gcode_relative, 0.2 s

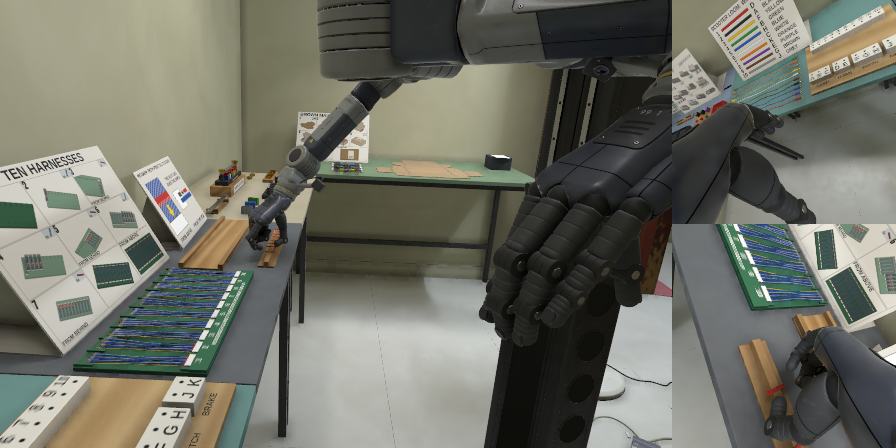R 346 -463 18, 0 0 -100, 93 36 0, 19, tips 17 23 107, 17 71 107, 6 43 74, -10 40 66, -22 39 59. L 302 380 274, 0 0 -100, -100 0 0, 96, tips 15 12 123, 21 -106 124, 4 -106 125, -13 -107 122, -28 -104 102. Base. Camera 559 603 411, -33 -90 -28, -94 33 4

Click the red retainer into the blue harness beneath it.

T1 G91 G1 X-0.7 Y0.3 Z0.2 A-0.2 B-0.4 C-7.7 S20.0
